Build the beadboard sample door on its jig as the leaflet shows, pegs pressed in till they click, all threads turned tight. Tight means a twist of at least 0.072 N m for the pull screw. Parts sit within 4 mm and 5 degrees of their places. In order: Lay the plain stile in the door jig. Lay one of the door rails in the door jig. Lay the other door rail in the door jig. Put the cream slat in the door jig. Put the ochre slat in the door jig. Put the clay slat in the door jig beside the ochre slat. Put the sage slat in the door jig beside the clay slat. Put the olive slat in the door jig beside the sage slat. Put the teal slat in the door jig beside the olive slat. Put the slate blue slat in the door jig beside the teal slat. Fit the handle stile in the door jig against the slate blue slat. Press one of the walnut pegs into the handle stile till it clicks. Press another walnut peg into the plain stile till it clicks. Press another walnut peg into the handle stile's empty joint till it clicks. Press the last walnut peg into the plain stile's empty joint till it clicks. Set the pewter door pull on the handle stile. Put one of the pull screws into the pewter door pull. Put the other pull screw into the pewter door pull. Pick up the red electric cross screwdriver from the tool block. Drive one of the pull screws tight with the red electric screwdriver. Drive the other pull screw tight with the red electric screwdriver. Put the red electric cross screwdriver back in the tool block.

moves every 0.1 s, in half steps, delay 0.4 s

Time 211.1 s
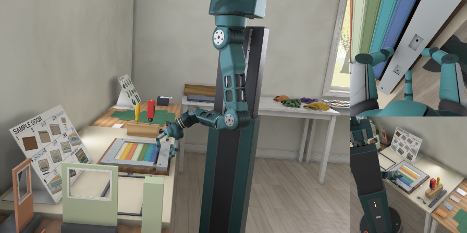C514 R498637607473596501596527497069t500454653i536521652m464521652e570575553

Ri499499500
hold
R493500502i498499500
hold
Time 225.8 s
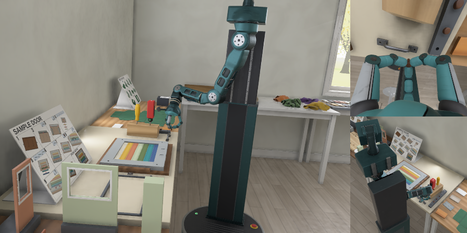C514 R503632695498600500538501593009t500487635i511506635m489507635e565573673

R470502389497478500500
R474504405499480502500
R481504433499486502500
R489502458500492500500
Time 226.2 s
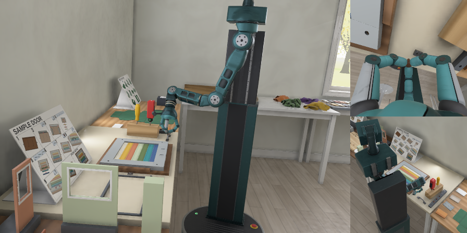C514 R497632668500600501519499598009t500487635i511506635m489507635e563574664

R493500481
R500502494497498500500
R500500500
hold
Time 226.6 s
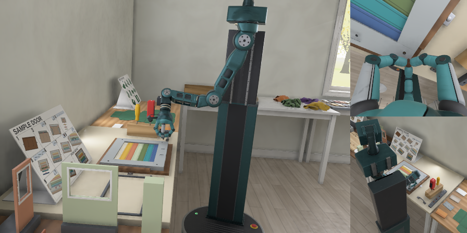C514 R492633648500600501505499600009t500487635i511506635m489507635e559573658

hold
hold
R500502500
R502506501
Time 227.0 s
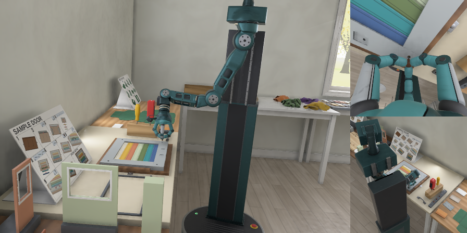C514 R491633646500600500503500600009t500487635i511506635m489507635e557573658

R502508501503500500500
R502510501
R500512500
R500512500
R500512500
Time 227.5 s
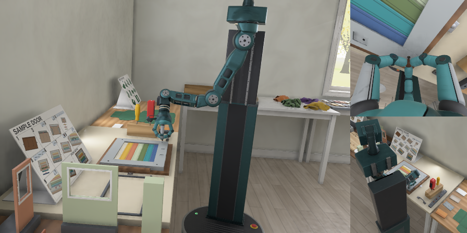C514 R491633646500600500503500600009t500487635i511506635m489507635e557573658

R500512500i495496496m505496496
R500512500i495496496m505496496
R500510500i495496497m504496497
R500510500i496496497m504496497
